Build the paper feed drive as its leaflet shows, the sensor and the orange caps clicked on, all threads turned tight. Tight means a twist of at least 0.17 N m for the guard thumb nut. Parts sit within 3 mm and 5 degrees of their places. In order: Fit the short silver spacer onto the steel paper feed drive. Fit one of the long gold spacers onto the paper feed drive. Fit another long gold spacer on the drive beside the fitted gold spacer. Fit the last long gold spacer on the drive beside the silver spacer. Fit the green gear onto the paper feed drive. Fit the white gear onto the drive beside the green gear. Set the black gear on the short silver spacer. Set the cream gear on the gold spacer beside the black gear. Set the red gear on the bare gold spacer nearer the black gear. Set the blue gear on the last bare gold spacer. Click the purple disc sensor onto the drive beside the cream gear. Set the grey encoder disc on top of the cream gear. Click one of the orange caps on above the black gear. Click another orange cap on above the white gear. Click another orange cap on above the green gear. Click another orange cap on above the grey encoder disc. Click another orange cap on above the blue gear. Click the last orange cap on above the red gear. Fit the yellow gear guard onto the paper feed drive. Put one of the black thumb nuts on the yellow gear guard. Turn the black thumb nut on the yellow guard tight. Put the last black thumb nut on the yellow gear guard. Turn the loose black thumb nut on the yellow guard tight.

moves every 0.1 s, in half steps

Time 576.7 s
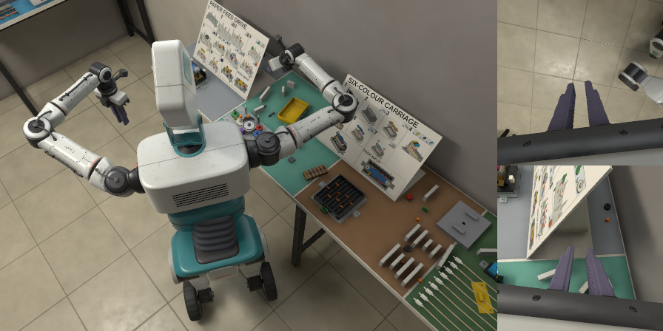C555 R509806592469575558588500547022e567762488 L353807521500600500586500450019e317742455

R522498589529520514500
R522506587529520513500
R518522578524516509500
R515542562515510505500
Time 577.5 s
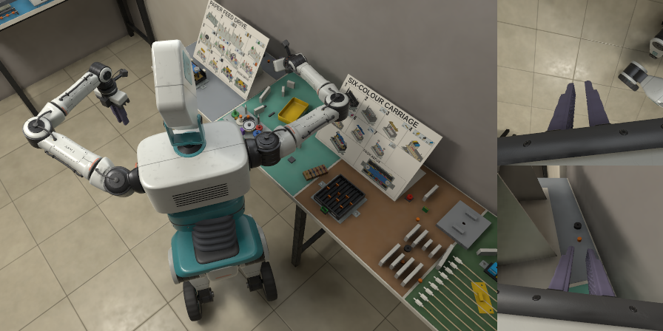C555 R515817614472559576594500535022e562768494 L353807521500600500586500450019e317742455

hold
hold
R496508511
R492516522e484498522
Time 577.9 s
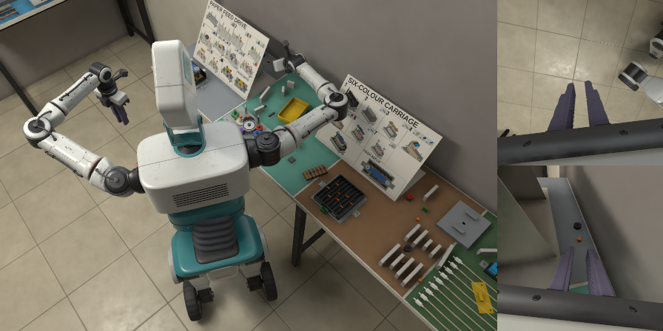C555 R514818616472559576594500535022e562768495 L353807521500600500586500450019e317742455

R489524529
R489524535
R487530535
R487528537
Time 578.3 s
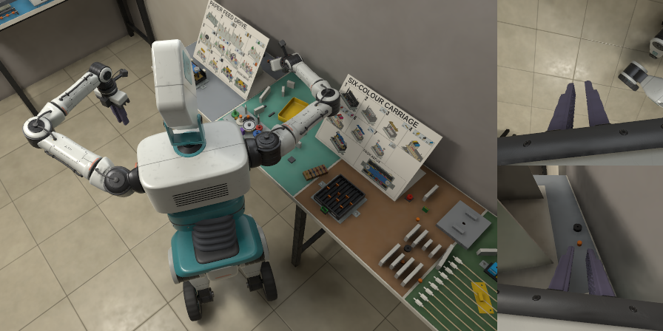C555 R511824624472559576594500535022e556769502 L353807521500600500586500450019e317742455

R487528537
R487528537
R487528537
R487528537
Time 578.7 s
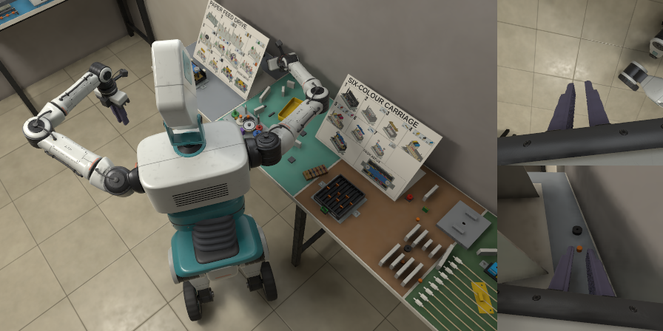C555 R508830632472559576594500535022e547774509 L353807521500600500586500450019e317742455

R489528537
R489526537
R491520528
R494514520
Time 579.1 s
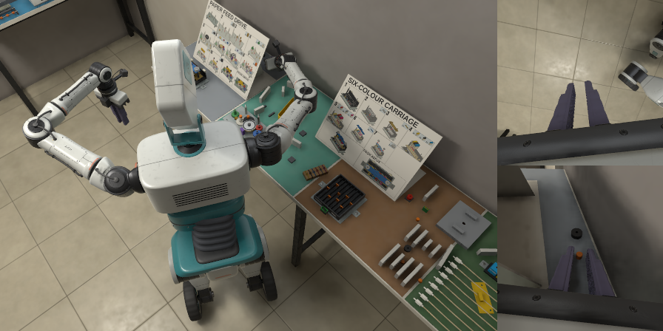C555 R506835639472559576594500535022e537779515 L353807521500600500586500450019e317742455

R498506511
hold
hold
R500500500502500500478
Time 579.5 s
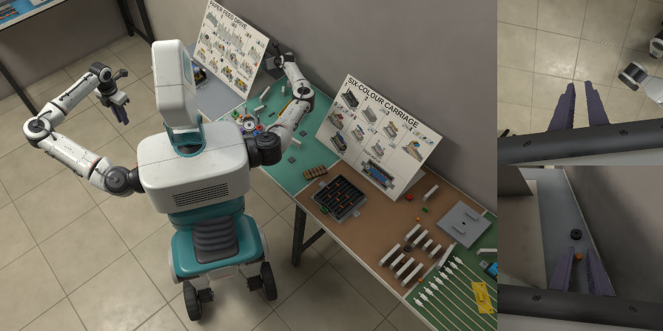C555 R506836639472558576594500535022e535780516 L353807521500600500586500450019e317742455

hold
hold
hold
hold
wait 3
